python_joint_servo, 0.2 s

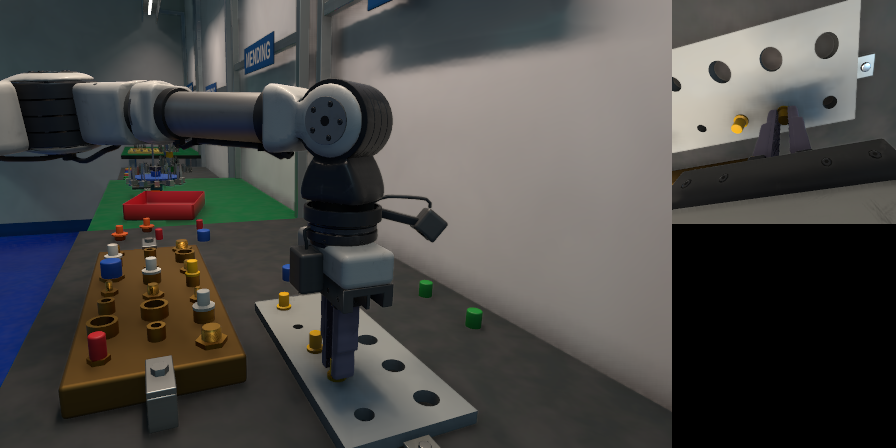R joints -32 97 91 87 83 89 127, 798 -119 33, 0 -1 -100, -3 -100 1, 12. Torso joints 584. Base. Camera 623 -459 256, 43 87 -23, 90 -44 3
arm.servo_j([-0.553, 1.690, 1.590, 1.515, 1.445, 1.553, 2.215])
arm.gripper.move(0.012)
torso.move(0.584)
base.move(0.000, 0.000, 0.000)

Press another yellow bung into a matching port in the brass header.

arm.servo_j([-0.570, 1.722, 1.559, 1.533, 1.415, 1.582, 2.210])
arm.gripper.move(0.000)
